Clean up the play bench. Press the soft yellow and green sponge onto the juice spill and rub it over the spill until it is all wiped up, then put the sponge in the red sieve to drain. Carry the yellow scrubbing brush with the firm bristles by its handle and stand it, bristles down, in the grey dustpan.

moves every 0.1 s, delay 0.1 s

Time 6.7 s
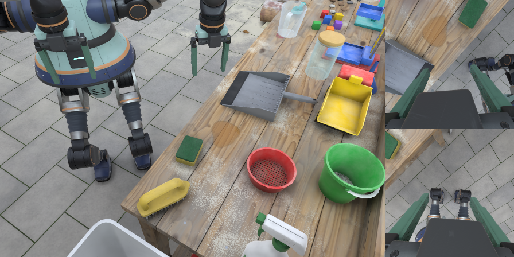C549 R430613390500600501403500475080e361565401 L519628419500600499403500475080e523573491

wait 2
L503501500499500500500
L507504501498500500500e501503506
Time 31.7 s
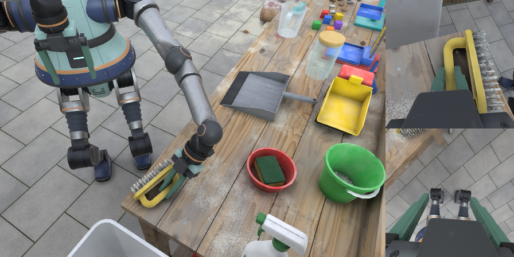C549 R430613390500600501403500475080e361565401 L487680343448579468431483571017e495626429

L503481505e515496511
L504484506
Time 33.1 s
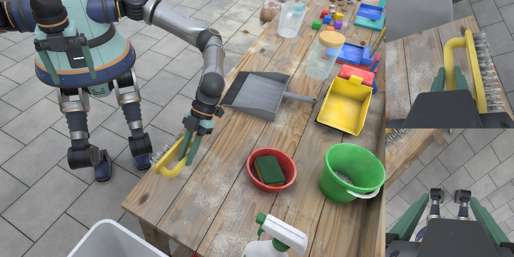C549 R430613390500600501403500475080e361565401 L503663361472581448423513563017e521627460

L527480534489495487500
L527482534489494486500
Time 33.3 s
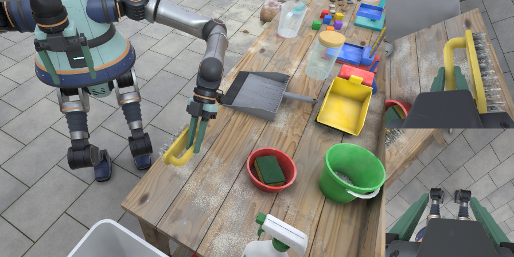C549 R430613390500600501403500475080e361565401 L509659369482578440422526558017e526624471

L528485534490493486500
L528488533492493486500
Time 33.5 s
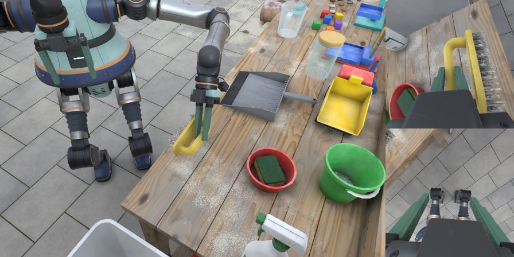C549 R430613390500600501403500475080e361565401 L515655376494574433423539551017e529619484

L528490532493493485500
L528491532493493485500
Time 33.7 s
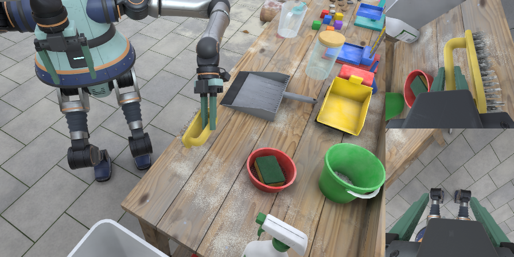C549 R430613390500600501403500475080e361565401 L521653383506570429426550544017e530613494

L528491533493494484500
L527491533493494484500
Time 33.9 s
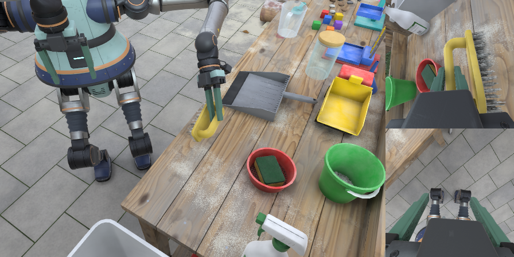C549 R430613390500600501403500475080e361565401 L527651391518565426430561537017e529606503

L528491533492494484500e487473532
L528491533492494484500
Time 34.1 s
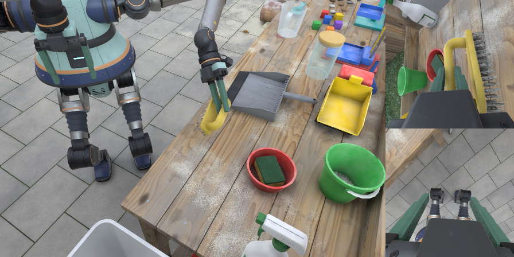C549 R430613390500600501403500475080e361565401 L533649398529558424437572531017e527598510

L528492532493494484500
L527494532494494483500
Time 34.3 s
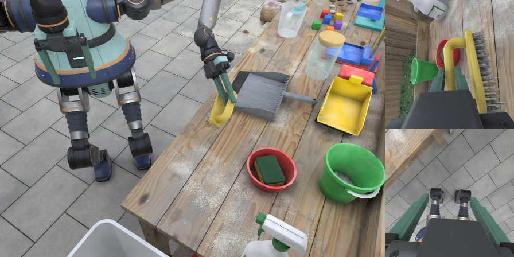C549 R430613390500600501403500475080e361565401 L539647405538549422445580524017e524594517

L528495532494494483500
L528496532494493483500
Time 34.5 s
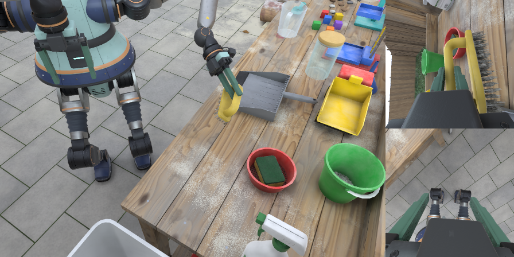C549 R430613390500600501403500475080e361565401 L545646413548540422455587518017e521592523

L528498532495493483500
L527499532496493483500
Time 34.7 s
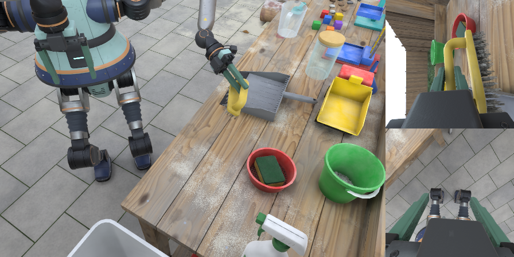C549 R430613390500600501403500475080e361565401 L551646420556531423465593512017e518592527

L528499533496494482500
L528499534496494482500e494508511
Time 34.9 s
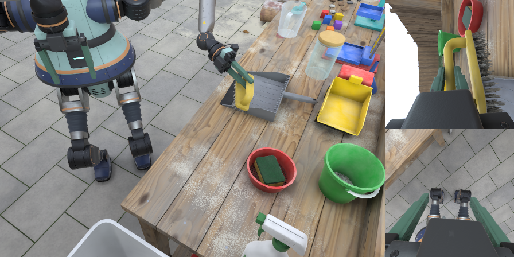C549 R430613390500600501403500475080e361565401 L557646427563521426477597507017e517593530

L530501536497495483500e495506509
L532503538498495484500
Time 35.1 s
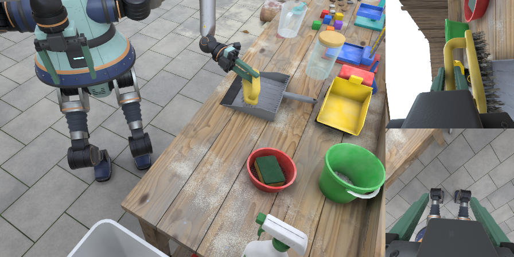C549 R430613390500600501403500475080e361565401 L563646435569510428490599504017e515595532

L529506536499496488500
L524507531499498492500
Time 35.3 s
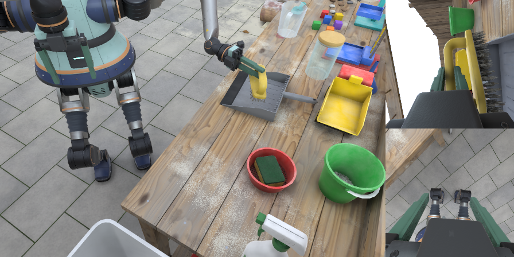C549 R430612390500600501403500475080e361565401 L569647441571503430499600503017e515595533

L518505522499499495500
L512503514500499497500
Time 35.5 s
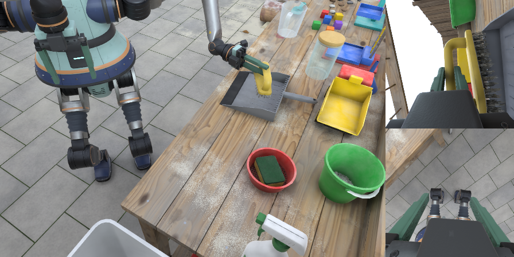C549 R430613390500600501403500475080e361565401 L575649450572497431506600502017e515596533

L506502506
hold
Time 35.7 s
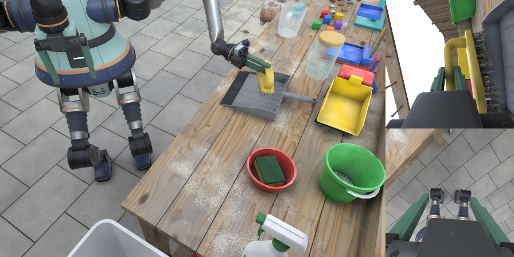C549 R430613390500600501403500475080e361565401 L577649452573496431507600502017e515596533

hold
L500505500
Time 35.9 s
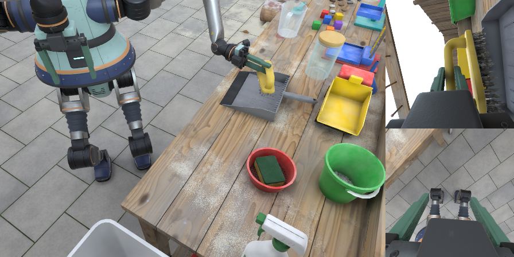C549 R430613390500600501403500475080e361565401 L578649452573496431507600502017e515596533

L500512500
L501520501499499500500
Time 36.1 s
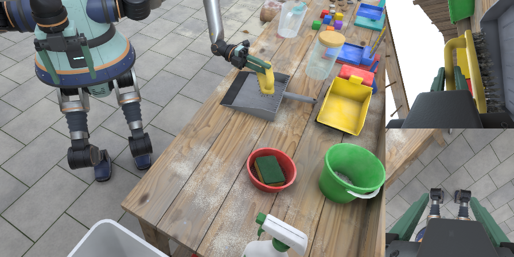C549 R430613390500600501403500475080e361565401 L578651452573496431507600502017e515596533

L501525501
L500524501
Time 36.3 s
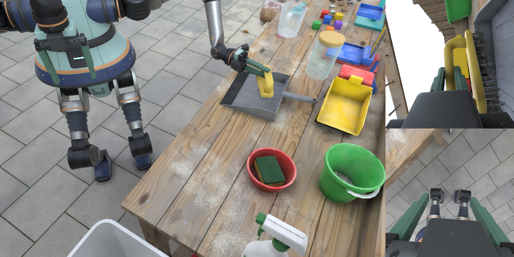C549 R430613390500600501403500475080e361565401 L578656452573495432507600501017e517598530

L500519500e512507479
L500513500
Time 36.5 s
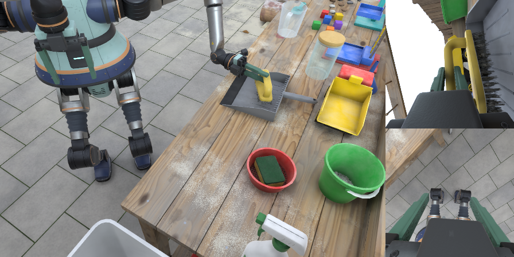C549 R430613390500600501403500475080e361565401 L578661452573495432507600501017e520601526

L500508500
L500503501
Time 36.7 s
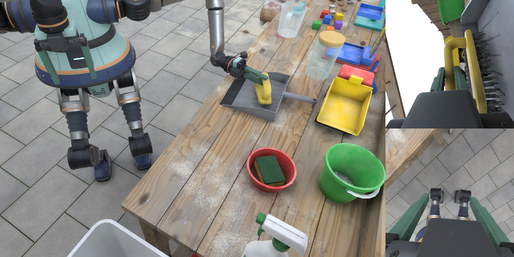C549 R430613390500600501403500475080e361565401 L578664452573496432507600501017e522602522

hold
hold
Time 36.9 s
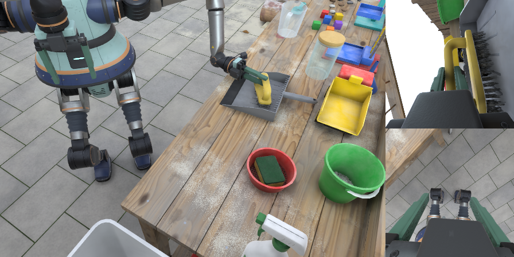C549 R430612390500600501403500475080e361565401 L578664452573495432507600501017e523602521

hold
L500500500
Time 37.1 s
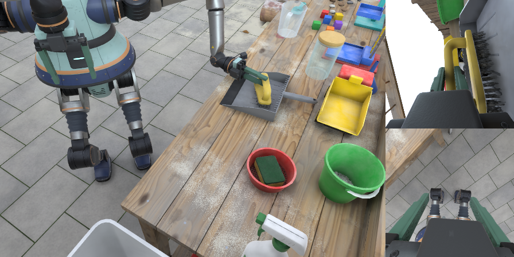C549 R430613390500600501403500475080e361565401 L578664452573496432507600501017e523602521

L500501500e503499493
L500502500
